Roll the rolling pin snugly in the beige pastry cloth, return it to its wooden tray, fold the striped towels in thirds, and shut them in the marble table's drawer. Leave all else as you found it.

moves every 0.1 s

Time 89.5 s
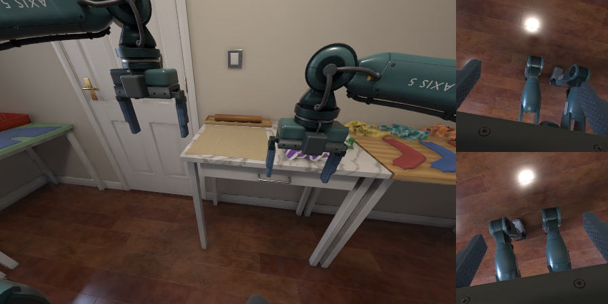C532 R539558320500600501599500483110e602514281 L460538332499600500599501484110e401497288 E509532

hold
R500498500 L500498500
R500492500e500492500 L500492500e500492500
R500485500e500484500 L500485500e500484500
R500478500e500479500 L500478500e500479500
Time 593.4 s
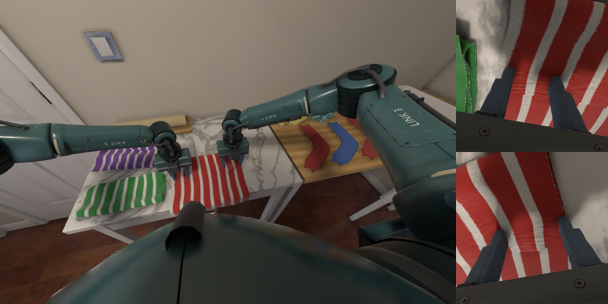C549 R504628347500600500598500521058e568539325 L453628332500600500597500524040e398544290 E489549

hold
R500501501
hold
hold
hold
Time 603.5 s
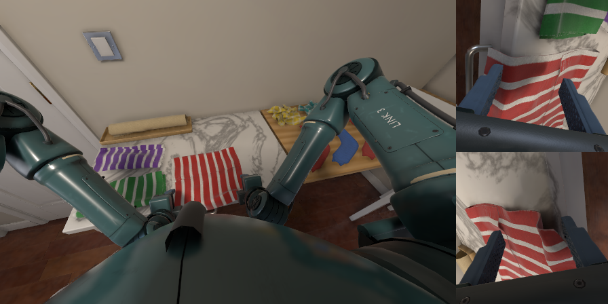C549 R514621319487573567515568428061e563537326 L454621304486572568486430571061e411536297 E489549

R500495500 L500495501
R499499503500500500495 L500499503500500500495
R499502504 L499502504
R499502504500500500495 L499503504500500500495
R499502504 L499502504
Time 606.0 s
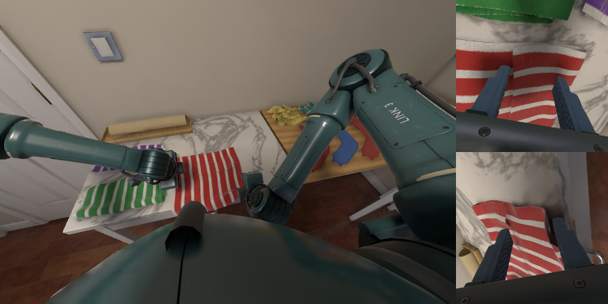C549 R514618319487574567515568428047e564533326 L451620332491588546483453587050e397529288 E489549

R501495496 L494506531
L497506519
R500499499 L499506506
R500500500500500500497 L500505500
L500506500
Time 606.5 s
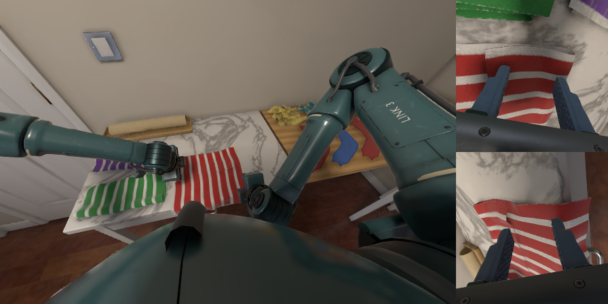C549 R514617318487574566515568428044e564533326 L450623338491588546483453587050e398532290 E489549

L500506500
L500506500
hold
hold
hold
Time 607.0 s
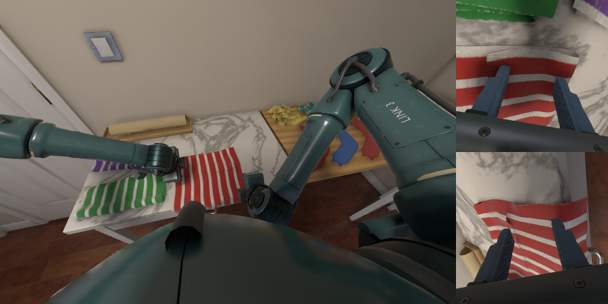C549 R514617318487573567515568428044e564533326 L450624338490588546483453587050e398533290 E489549

hold
hold
hold
hold
hold
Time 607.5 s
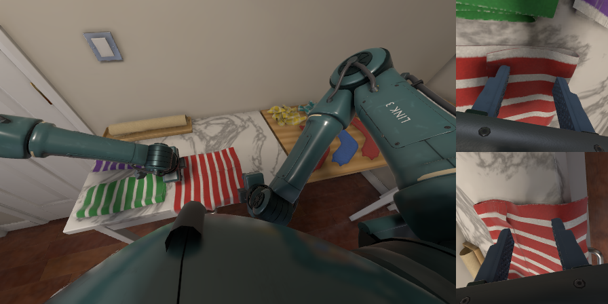C549 R514617318487574567515568428044e564533326 L450624338490588546483453587050e398533290 E489549

hold
hold
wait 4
R499500502499500500503
R495501512495500499500e511491498
R491502524491500498500e522492495
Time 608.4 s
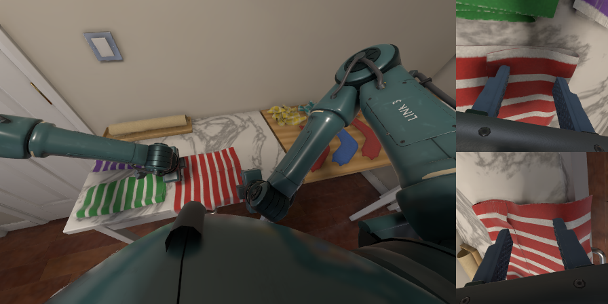C549 R513617320487575564515566426047e565531326 L450624338490588546483453587050e398533290 E489549

R488502531489500498500e528498494
R488501531488500498503e523497495
R489501531488500498500
R489501531489500498500
R490502529
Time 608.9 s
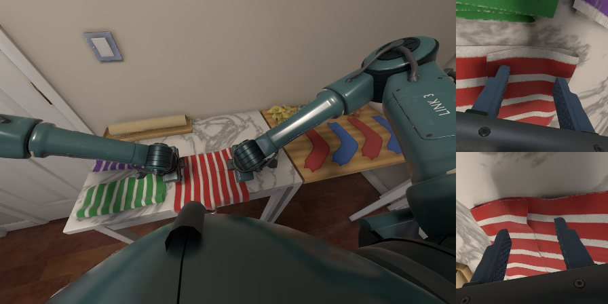C549 R507618338492588546517547414050e574528323 L450624338490588546483453587050e398533290 E489549

R492503527498499500500
R494505526e500507501
R495505526e502512501
R495505526
R495505525
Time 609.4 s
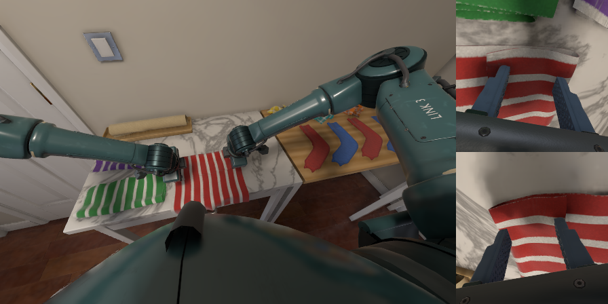C549 R504620352491589546518546413050e573531324 L450625338490588546483453587050e398533290 E489549

R496505516
R499506505
R500506500
R500506500
R500506500
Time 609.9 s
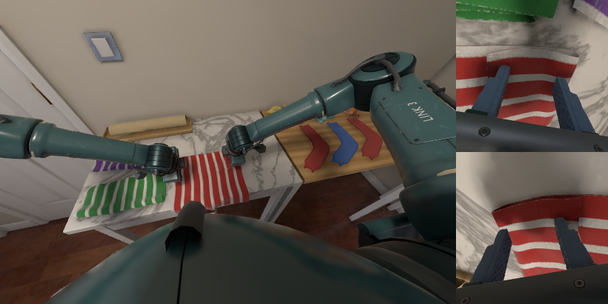C549 R504623355491588546518547413050e571534325 L450625338490588546483453587050e398533290 E489549

R500505500
R499503500
hold
R500501500
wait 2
R499501503 L499502503
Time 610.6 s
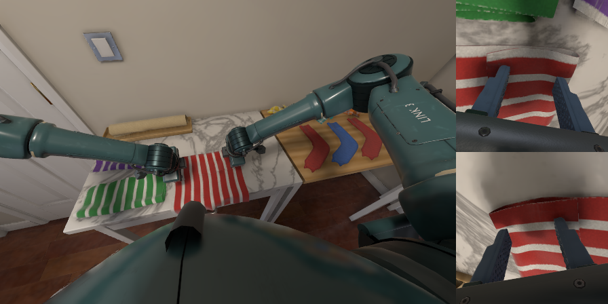C549 R504624355491588546518547413050e571534325 L450625338490588546483453587050e398533290 E489549

R499501506 L498502506
R498501507 L498502507
R498501508 L498502507
R499501507 L499501508
R499501508 L499501508
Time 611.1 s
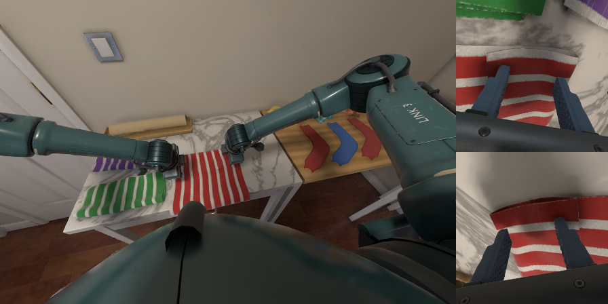C549 R503624358491589546518546413050e570535325 L449625342491588546483453587050e399533290 E489549

R499501508 L498501508
R499501507 L498501507
R499500504
L500501502
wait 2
R500501501500500501500
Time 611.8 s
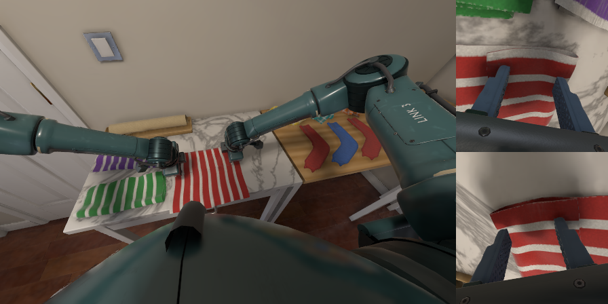C549 R503624360492589546518547413050e570535325 L449625344490588546483453587050e399533291 E489549

hold
hold
R500501499 L501501499
R501499497 L501500497
R501490496 L501491496
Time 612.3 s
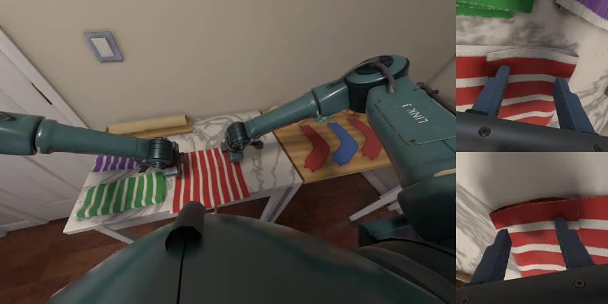C549 R503624359491589546518547413050e570535325 L449624343490588546483453587050e399533291 E489549

R501482495500500500505 L501482494500500500505
R504484482502500500500e508488497 L502484483502500500500e495488495
R509493469503500500507e510494497 L504493470503500501510
R511499462504500500500e511498498 L505498463503500501500
R512499461504500501505 L506498463504500501515
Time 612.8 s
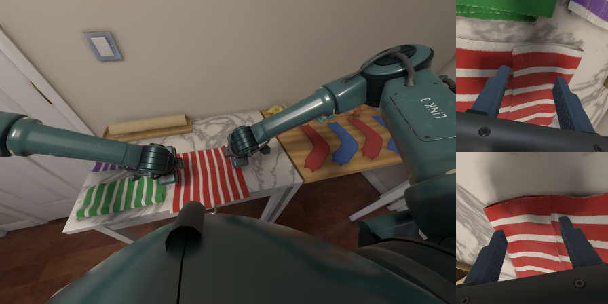C549 R506619348490587549518550415060e575531323 L451619332490587549483450585050e396529288 E489549

R511499461503500501500 L505500463504500501500
R511500461503501500505 L505500462503500501513
R511500462504500500500 L505499462503500501500
R511500461504500500505e497510501 L505499462503500500505
R511499462503500501500e495509502 L506499463504500500500e507511505
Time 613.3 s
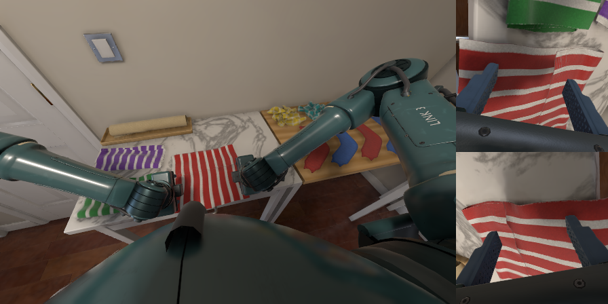C549 R511618327489583555517556419075e577536323 L454618312489583555484444581075e395535288 E489549

R510499464503500501503 L505500465504499501500
R507503476503500500500 L504503476503499501500
R504509488503500500500 L502509488503500501505
R501511494504500500500 L500511495503500501500
R500511496504500501500 L501511496503500501500
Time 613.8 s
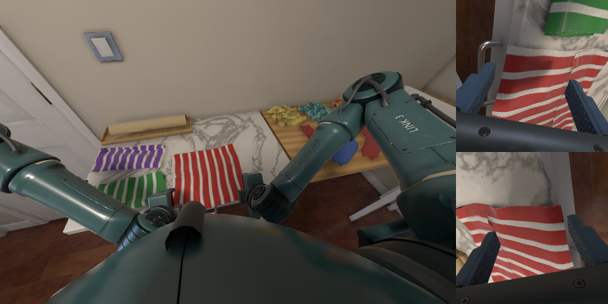C549 R514620316488579560516561423078e574543324 L455621301488579560484439577080e400542291 E489549

R500511498 L500511498503500501500
R500511502501500500503 L500511501
R500511503501500500500 L499511503502500501500
R499511504501500500500 L499511503502500500500
R499510506 L499509506e504503501
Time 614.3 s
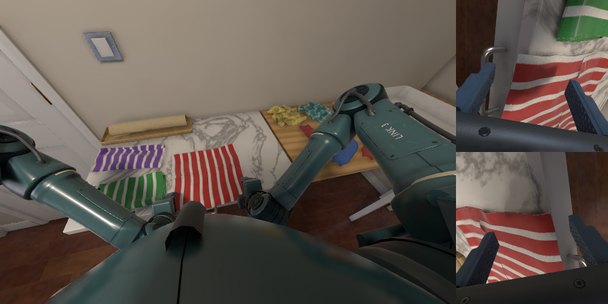C549 R514626316488577563516564425081e572548324 L455626302487576564485435575080e402548292 E489549

R498508509 L498507510
R498506511 L498506511
R498505511e498497500 L498506511
R498504507
L499501503
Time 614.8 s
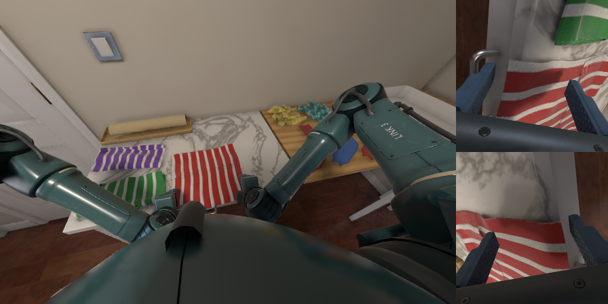C549 R513629321488577563516564425081e572547324 L454629306487576564485435574080e402547292 E489549

hold
hold
R500497502501500500500 L499498502501500501500
R499494503502500501497 L499495505502500501497
R499493502503500501500e497495501 L500493504503500500500e503494503
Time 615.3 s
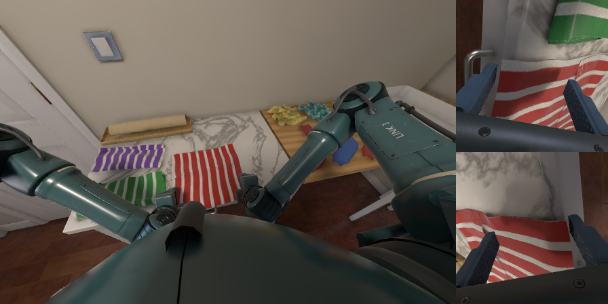C549 R513628322487576564515565426078e572547324 L454628308487575565486433573077e402546292 E489549

R500493500503500500495e494492502 L500492500503500500500e506493505
R501492499502500500500e493491502 L500492498502500501500e507494504
R501492498502500500500e494492502 L500492499502500501496e506493504
R501493498e495494501 L500493499
R500493499501500500497 L500494498
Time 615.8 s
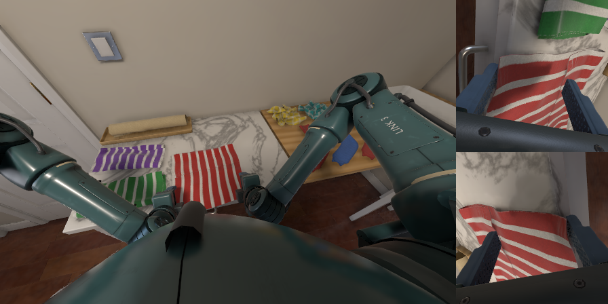C549 R513624321487573567516568428072e569543325 L454624307486572568486431571073e404542294 E489549

R500493499 L500494499
R500493499501501501500 L500494499500500500497
R501494499 L500493499
R500494499501500500494 L501494499500500500495
R500497501 L500497501
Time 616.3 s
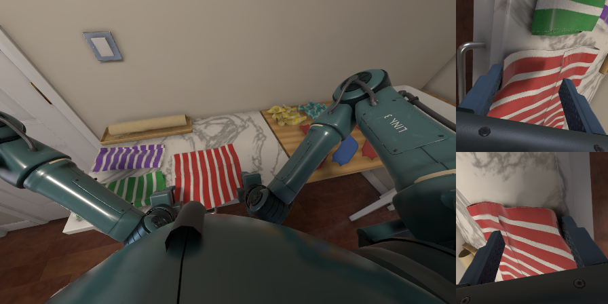C549 R513620321487572568515569429066e569541325 L454621307486572568486431571065e404540294 E489549

R499500502500500500494 L500500503500500500495
R499501503500500500500 L499501503
R499501503500500500495 L499501503500500500495
R500502503 L499501503
R500502503 L500501503
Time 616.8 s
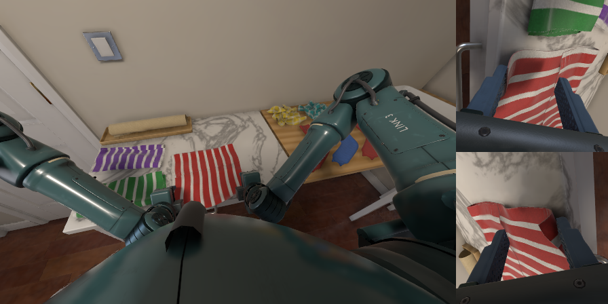C549 R513621322487572568515569429055e569541325 L454621308486572568486431571055e403540293 E489549

L500501502
hold
hold
R500502500494500499500 L500501499498500499500
R500504499489500498497 L500502499495500499497
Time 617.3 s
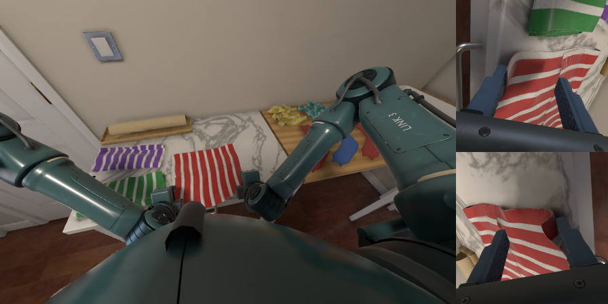C549 R513622323487576564515565426055e570540325 L454622308487574566486432572055e403540293 E489549

R500504499487500497500e514491497 L501502500494500499500e498496498
R500504499486500497496e516497496 L500503500494500499500
R500504499486500497500e515495496 L500503500494500499500e497497498
R500503499487500498495e509492497 L500502500494500499494e498498500
R499502499490500499500 L500502499494500498500
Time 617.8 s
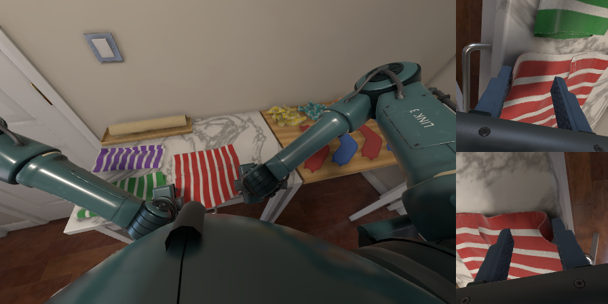C549 R513625322492590544518545412045e577537323 L454624308488581558484441579046e401538292 E489549

R500502498495500499495 L500502498495500498494
R501502497497500499500 L500502498497500499500
R501502497498500499495 L500502498497500500495
R500502498498500500500 L501502498497500500500e496502498
R500502497498500500495 L501503498496500499495
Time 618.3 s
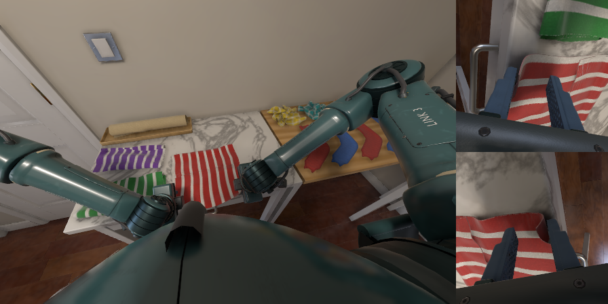C549 R513625321492592539518540410031e577536323 L454624307489585552483447583031e399536291 E489549

R501501497498500500500 L501503498496500499500
R501500498498500499500 L500501498497500499500e495503496
Le494505496
hold
R500501500
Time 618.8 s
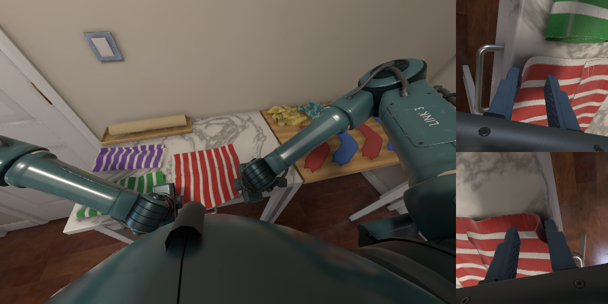C549 R514625320493593537519537409030e577536323 L454625306490587549483450585030e397538289 E489549

hold
hold
hold
R500501499497500500496 L500501499499500500495
R500502498494500499500 L500502499498500500500
R500502499493500499494 L501502499497500500496
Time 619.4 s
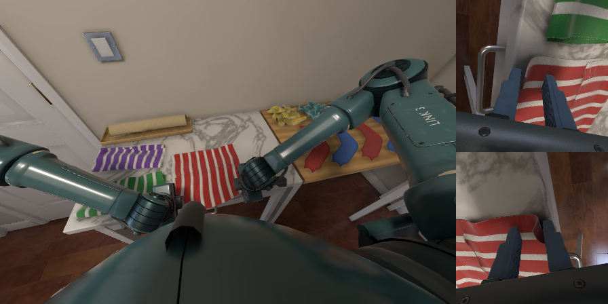C549 R514626320494594533519533408026e578536323 L454626306490587548483451586025e397538289 E489549

R500502499493500499494 L501501498
R500502498493500499494 L500501498498500499495
R500502498493500498494 L500502498498500499500
R500502498493500498496e498493501 L500502498497500499496
R500502498493500499495
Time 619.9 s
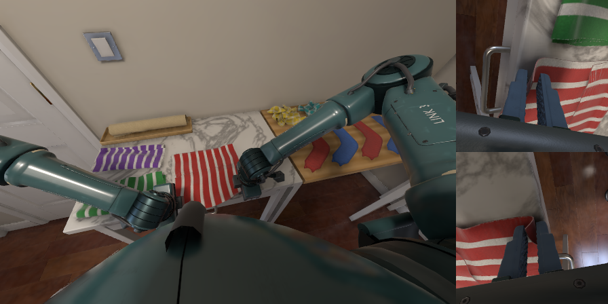C549 R514627319496598522519522404012e577534323 L454626305491589545482455587013e396538289 E489549

R500501498495500499500 L500501498498500500497
R501500498497500500497 L501501498
R501500498 L501501498
R501501497499500500497 L500501498499500500497
R500501497498500499500 L500502497
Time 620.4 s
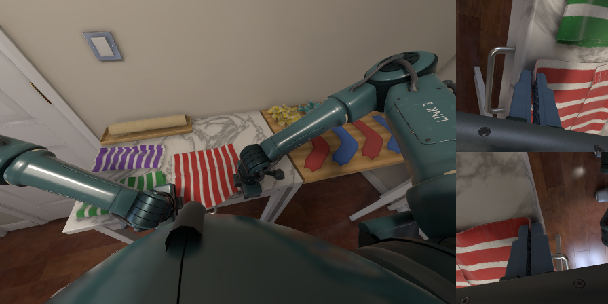C549 R514627318497599515520515403002e578533323 L455627304491590542482457589002e396537289 E489549

R500501498 L500502498499500500497
R500500499499500500504
hold
L500502499500500500504
hold
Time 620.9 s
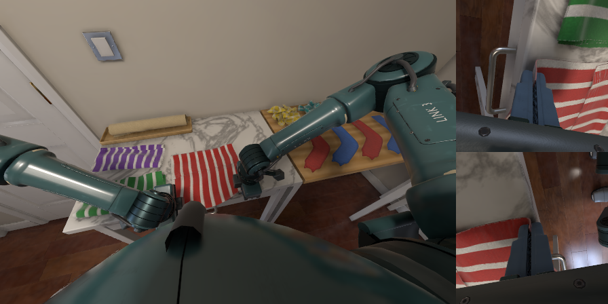C549 R514627317497599513520513403002e578533323 L455627304491590542482457589002e396538289 E489549

hold
hold
hold
R499491505501500500500 L499493503497500499500
R498482510 L499484507496500499500
R497478512502500500500 L498479510496500499500
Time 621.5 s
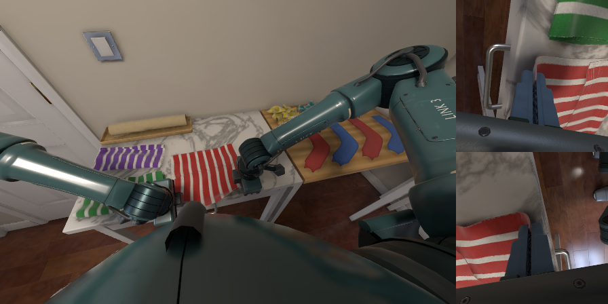C549 R514622320497599514520514403002e579531322 L454622306492592539482460590002e395534288 E489549

R497478513 L498479510496500499500e496476494
R497479513502500500500 L498479511496500499500
R497481514 L498481512496500499500
R496484515500500500500 L497484514495500499500
R495486517498500500500 L496486516495500499500
